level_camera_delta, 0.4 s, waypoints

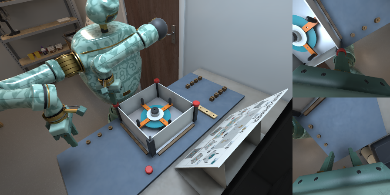R -340 452 333, -1 100 0, 31 0 -95, 46. L -227 484 561, 0 100 0, -99 0 12, 0. Base. Camera 1452, -9 65 76, 99 13 0

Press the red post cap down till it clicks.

R500500499 L500495499500500500501 B500500500
